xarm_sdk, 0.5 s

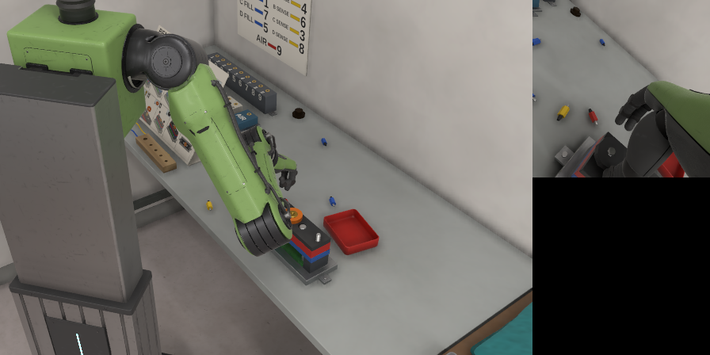R 324 -315 120, -1 0 -100, 86 -52 -1, 57, tips 13 8 124, 24 80 125, 6 80 125, -10 40 66. Base. Camera -887 -542 1085, 78 16 -60, 22 -98 2
arm.set_servo_cartesian([323.6, -315.1, 119.6, -179.5, 0.3, 58.8])
arm.set_gripper_position(509)
arm.move_thumb(12.5, 7.5, 123.9)
arm.move_index(24.0, 79.8, 125.1)
arm.move_middle(6.3, 80.1, 125.0)
arm.move_ring(-9.8, 39.8, 65.6)
base.move(0.0, 0.0, 0.0)

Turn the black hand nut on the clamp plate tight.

arm.set_servo_cartesian([324.7, -312.6, 119.1, -180.0, 0.8, 61.5])
arm.set_gripper_position(377)
arm.move_thumb(16.0, 23.4, 123.1)
arm.move_index(23.0, 73.4, 124.6)
arm.move_middle(6.3, 74.3, 124.0)
arm.move_ring(-9.8, 39.9, 65.3)
base.move(0.1, 0.0, 0.0)
